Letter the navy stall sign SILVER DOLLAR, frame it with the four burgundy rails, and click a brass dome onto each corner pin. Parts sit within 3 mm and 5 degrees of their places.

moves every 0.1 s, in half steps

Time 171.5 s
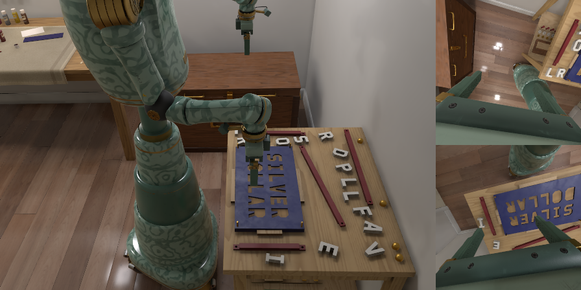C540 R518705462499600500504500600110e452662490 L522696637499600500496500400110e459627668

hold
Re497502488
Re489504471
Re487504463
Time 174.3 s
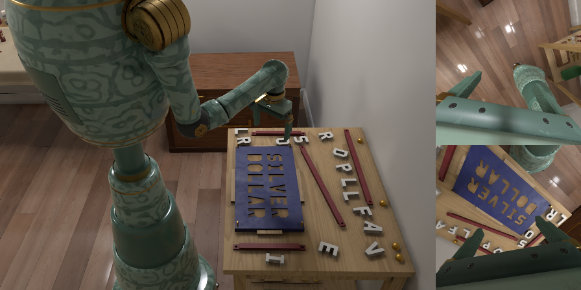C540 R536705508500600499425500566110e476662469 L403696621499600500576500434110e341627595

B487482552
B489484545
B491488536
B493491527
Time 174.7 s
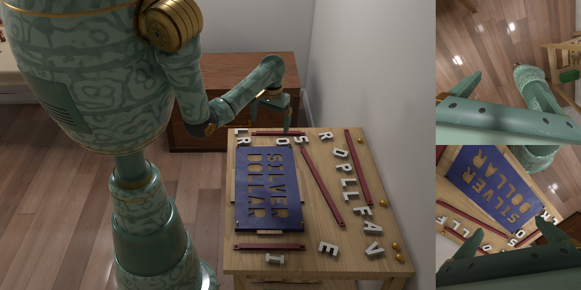C540 R536705515500600499417500556110e482662469 L389696611499600500583500444110e330627575

B495494517
B498497508
hold
hold
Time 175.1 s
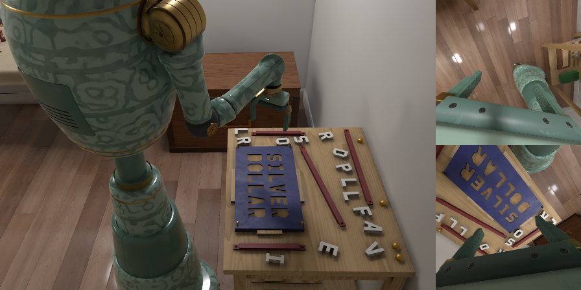C540 R535705516500600499416500554110e483662469 L387696609499600499584500446110e328627570

hold
hold
hold
hold
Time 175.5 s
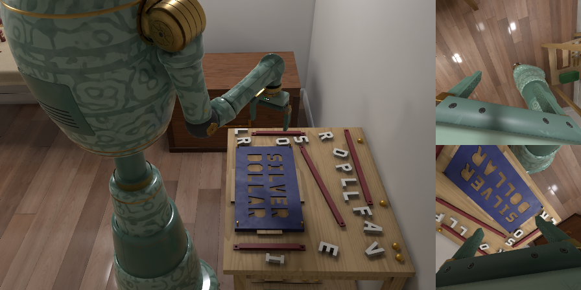C540 R535705516500600499416500554110e483662469 L387696609499600499584500446110e328627570

R504500500498498498500
R512500497495492492500
R522500494495486488500
R532502493490480483500
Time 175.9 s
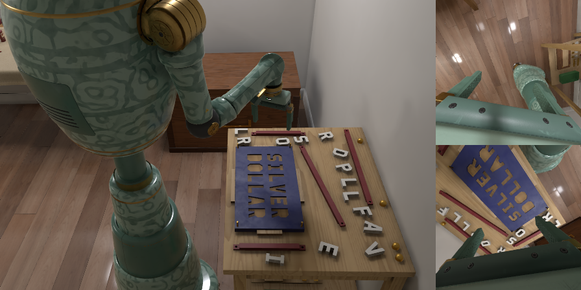C540 R539705516506600496412507548110e483662469 L387696609499600499584500446110e328627570

R541500492486472477500e504500504
R551496492481466471500e502500504
R560488495479458468500e506498501
R568482498473452462500e510498499
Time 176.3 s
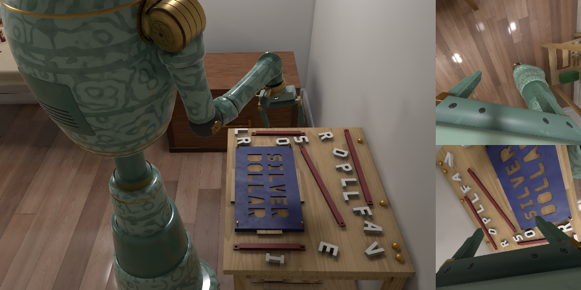C540 R550704514530594486407532519110e485662469 L387696609499600499584500446110e328627570

R574474502468446459500e510498499
R581462509462440455500e512498499
R582450521454434452500e514498499
R579438533447430448500e514498499
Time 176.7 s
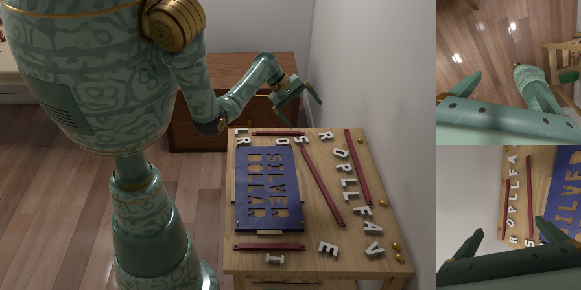C540 R568695517566573482427557464110e488662469 L387696609499600499584500446110e328627570

R574424548439426443500e516498497
R566412563431424440500e518498496
R551406580424424436500e520498494
R532404596418424431500e521496492
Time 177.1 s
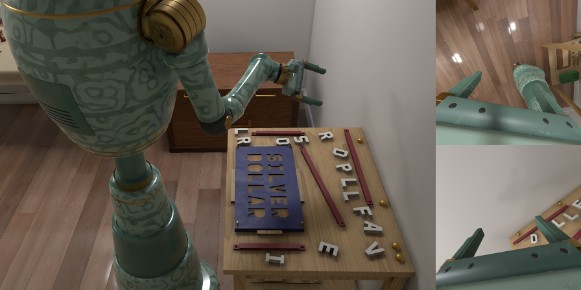C540 R580679529593537496479546414110e492661469 L387696609499600499584500446110e328627570

R509408610409424426500e523496490
R482418620403426420500e525494490
R453440629398428416500e525494490
R427468631396428411500e527494488
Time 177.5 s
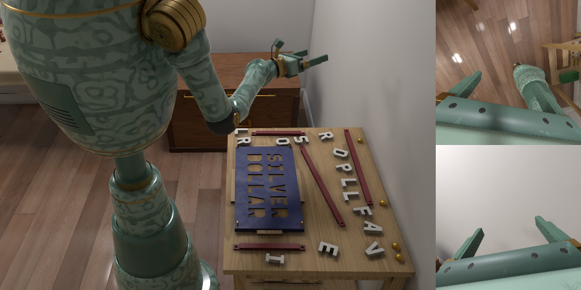C540 R576661558589492546539459417110e497660468 L387696609499600499584500446110e328627570

R406502625394430407500e529494487
R393536612393432403500e529492489
R397560589402434406500e528490496
R412568572412438413500e525490506
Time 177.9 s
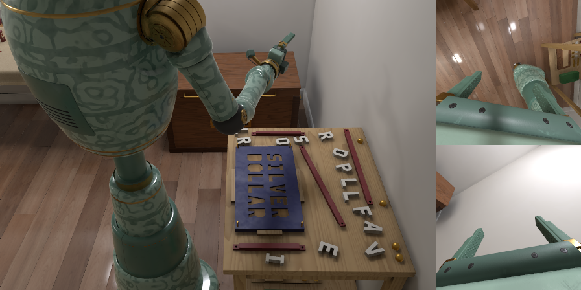C540 R555670581549497587510401491110e502658467 L387696609499600499584500446110e328627570

R437564556425446424500e522490518
R462554543434452437500e517488529
R479544532439456447500e513486537
R490540521444458453500e509486539
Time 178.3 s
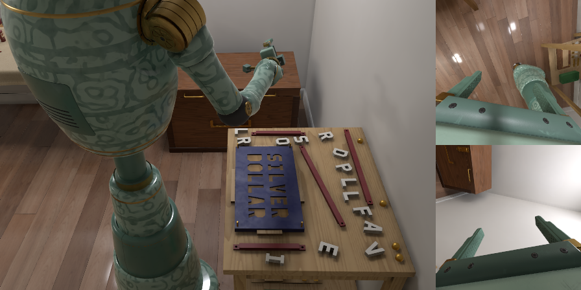C540 R548681590522527594461414533110e505656472 L387696609499600499584500446110e328627570

R495542506444460457500e508486541
R497542494446460458500e507484540
R503542484447460462500e507484540
R506540473447460466500e507484540
